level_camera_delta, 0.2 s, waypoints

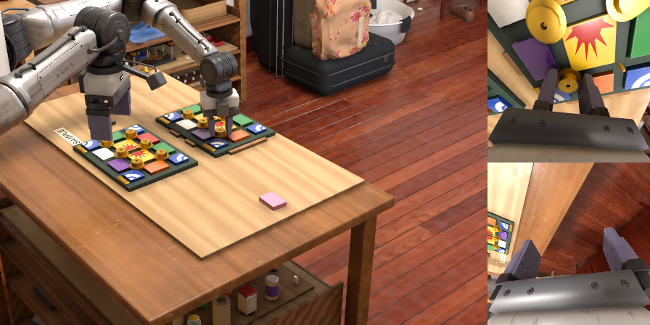R -246 633 1281, 0 100 0, -19 0 -98, 94. L -70 942 1852, 0 100 0, 98 0 22, 34. Base. Camera 991, 0 49 87, 100 1 0

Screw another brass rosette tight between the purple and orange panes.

R500499500 L499501500500490500482 B500500500
